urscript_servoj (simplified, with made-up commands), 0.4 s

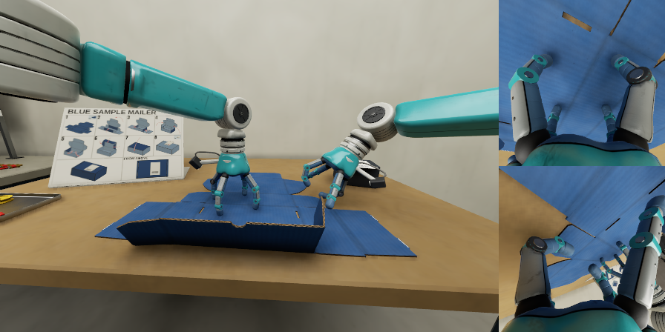R joints 71 49 -67 73 113 -61 -58, 573 -165 37, 5 60 -80, 8 80 60, 33, tips 0 -23 111, 95 0 110, 0 23 111, -96 0 109. L joints 91 16 -86 49 97 -79 -66, 567 41 15, 0 0 -100, 44 90 1, 107, tips 0 59 123, 60 0 123, 0 -61 123, -59 0 123. Torso joints 366. Base. Head 0 14. Camera 170 0 207, 97 0 -25, 0 -100 0
right: servoj([1.2311, 0.8598, -1.1672, 1.2666, 1.9788, -1.0687, -1.0067])
right: rq_move(189)
right: set_thumb([0.000, -0.023, 0.111])
right: set_index([0.095, 0.000, 0.110])
right: set_middle([0.000, 0.023, 0.111])
right: set_ring([-0.096, 0.000, 0.109])
left: servoj([1.5944, 0.2778, -1.5024, 0.8572, 1.6876, -1.3719, -1.1438])
left: rq_move(39)
left: set_thumb([0.000, 0.059, 0.123])
left: set_index([0.060, 0.000, 0.123])
left: set_middle([0.000, -0.061, 0.123])
left: set_ring([-0.059, 0.000, 0.123])
set_torso([0.366])
set_base([0.000, 0.000, 0.0000])
set_head([0.0013, 0.2493])

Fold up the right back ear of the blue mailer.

right: servoj([1.2392, 0.8563, -1.1590, 1.2637, 1.9864, -1.0748, -1.0024])
right: rq_move(188)
right: set_index([0.097, 0.000, 0.108])
right: set_middle([0.000, 0.024, 0.111])
right: set_ring([-0.096, 0.000, 0.108])
left: servoj([1.5843, 0.2700, -1.5086, 0.8530, 1.6825, -1.3609, -1.1421])
left: rq_move(70)
left: set_thumb([0.000, 0.060, 0.123])
left: set_index([0.055, 0.000, 0.125])
left: set_middle([0.000, -0.057, 0.124])
left: set_ring([-0.059, 0.000, 0.124])
set_base([0.000, 0.000, 0.0001])
